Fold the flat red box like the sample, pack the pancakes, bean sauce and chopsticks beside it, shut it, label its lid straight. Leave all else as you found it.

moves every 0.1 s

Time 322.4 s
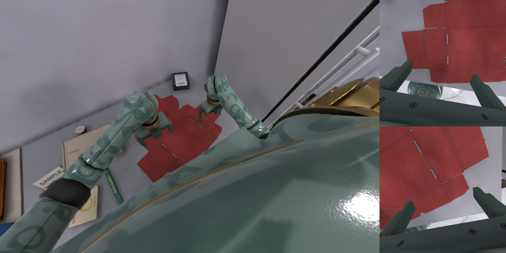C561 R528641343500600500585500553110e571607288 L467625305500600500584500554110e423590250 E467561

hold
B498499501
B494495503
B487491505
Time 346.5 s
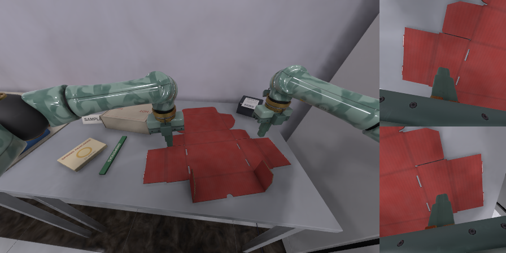C541 R574590343500600499599501511000e611545282 L481590331501600500599499513000e416537298 E500540

R512513548 L476513542e502517501
R510515545502500500500 L478516540
R507520537 L483521533
R504528525 L491528523
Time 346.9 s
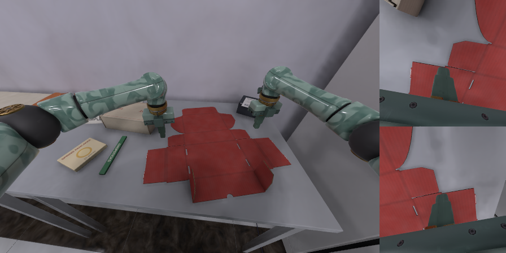C541 R579597361499600499599501511000e596548291 L471597348500600499599500513000e418544298 E500540

R501528513 L497528513
R500517505 L500516505
R500504501501500499500 L501504500
hold
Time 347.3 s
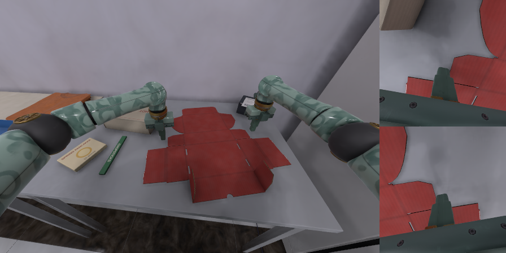C541 R579605365500600500599500511000e591551293 L471605351500600500599500513000e420549299 E500540

hold
R500500500
hold
R499504499 L501504500
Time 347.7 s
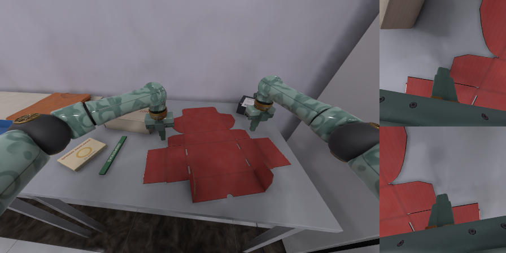C541 R579605365501600500599499511000e591551293 L471605351500600500599500513000e420549299 E500540

R499511499 L501511500
R500515500 L501515500
R500515500 L501514500
R499510499 L501509499
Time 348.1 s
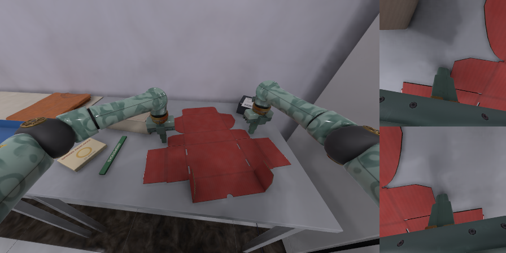C541 R579609365501600500599499511000e590554293 L471609352500600500599500513000e421552299 E500540

L500503499
L500503499
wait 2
R499502499 L503503499
R497502499 L506502500
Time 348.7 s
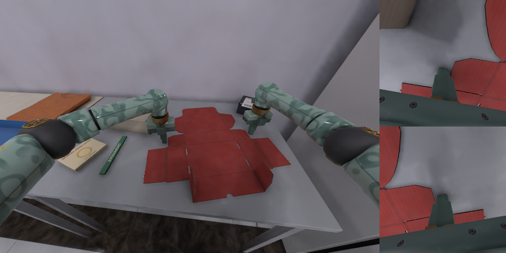C541 R579611365501600500599499511000e591554294 L471610352500600501599500513000e421552299 E500540

R495501499 L509502500
R494501499500500501500 L511502501
R496501499 L509500501
L506498500
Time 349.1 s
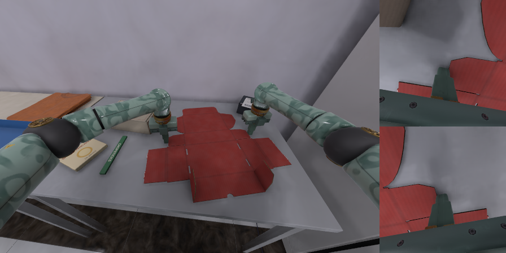C541 R578611365501600500599499511000e591555294 L473610352499600500599501513000e424552300 E500540

L506495500500500498500
L506492500501500496500
L506489500501500493500
L507488500501500491500
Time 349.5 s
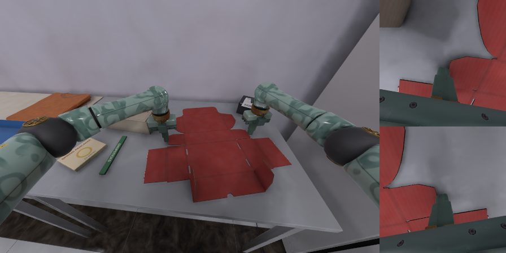C541 R578611365501600500599499511000e591555293 L474607352504600501599496513000e422551299 E500540

L508487500502500488500
L509487500502500486500
L513488500502500484500
L517488500502500482500
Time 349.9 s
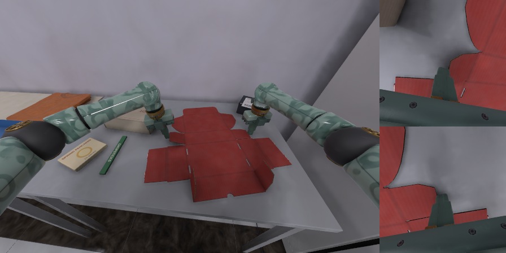C541 R578611365501600500599499511000e591555293 L476602353523597504596477513000e416552297 E500540

L521488501502501483500
L525491501501501485500
L528493503501500490500
L530493504
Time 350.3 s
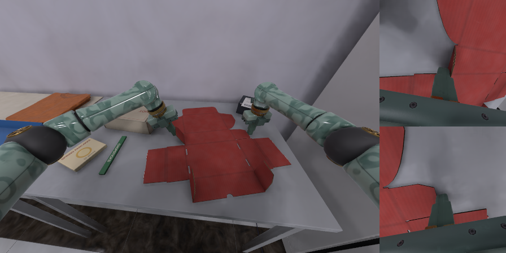C541 R578611364501600500599499511000e591555293 L486598354540592505591460512000e415555296 E500540

L534496504
L537500504500500502500
L534507504499500507500
L530513504499500510500
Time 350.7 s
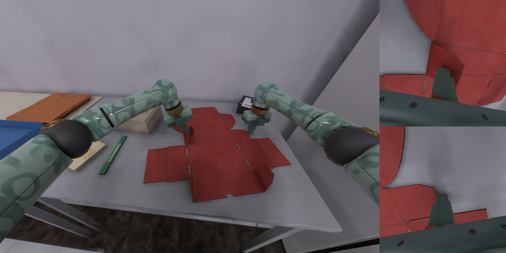C541 R578611364501600500599499511000e591555293 L499599355536593504593464512000e430553300 E500540

L522518503499500512500
L514521502499500513500
R496501500 L507519501499500512500
R494501499 L502516500499500511500
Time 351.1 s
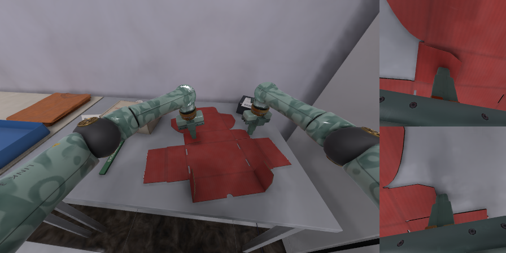C541 R578611364501600500599499511000e590555293 L506607356519598502597481513000e447553300 E500540

R492501499 L500510500
R491501499 L500507500500500503500
R491500500
R492498500 L500507500
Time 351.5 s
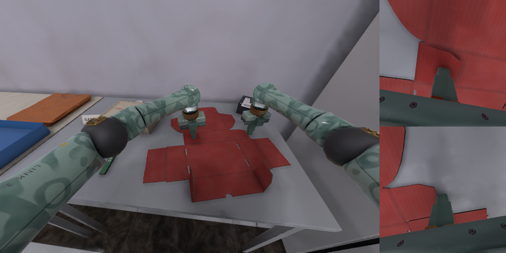C541 R577611365502600501599498511000e590555294 L506608356512599502598488513000e452552300 E500540

R492495500499499503500
R492491500499499504500
R492489500499500507500
R491489500499500510500
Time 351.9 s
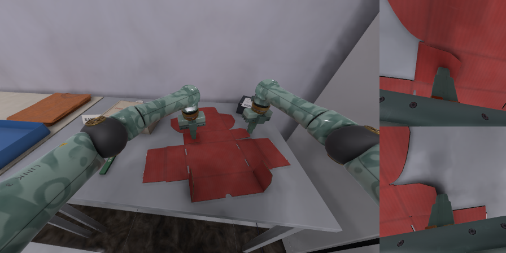C541 R576608364498600500599502511000e591554294 L506608356512599502598488512000e452552300 E500540

R491489500499499512500
R489488500498499515500
R486488500498500517500
R482489499498500517500
